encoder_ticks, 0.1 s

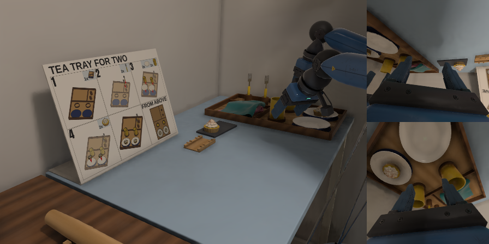R joints -18 -15 126 -9 -99 36, 370 -159 127, 23 -9 -97, 35 94 0, 66. L joints -30 -38 128 0 -50 0, 311 84 111, 56 -32 -77, 49 87 0, 74. Torso joints 742. Base. Camera -87 1016 411, 63 -70 -33, -74 -67 0
1844,1873,3482,1944,918,2458,66,1707,1612,3510,2045,1477,2053,74,742,0,0,2048

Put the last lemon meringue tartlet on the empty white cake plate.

1756,1943,3424,1940,919,2435,66,1707,1611,3510,2045,1477,2053,74,742,0,0,2048
